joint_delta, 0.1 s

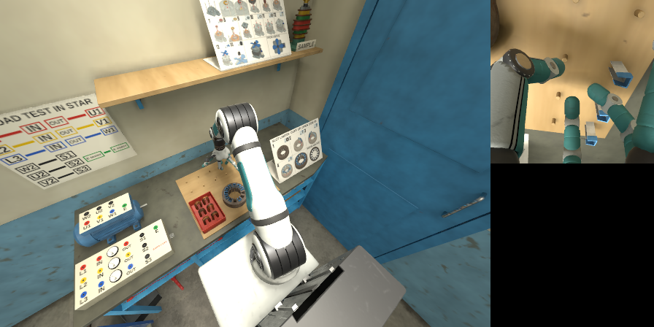R joints 11 48 87 0 46 31, 650 -118 108, -1 0 -100, 74 -68 -1, 35, tips 0 -26 146, 113 -37 129, 15 20 146, -15 20 147, -112 -37 129. Torso joints 791. Base. Camera 9 143 886, 55 -37 -75, -56 -83 0

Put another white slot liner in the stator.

R498547410502537291501t500500500i500500500m500500500r500500500l500500500 B500500500
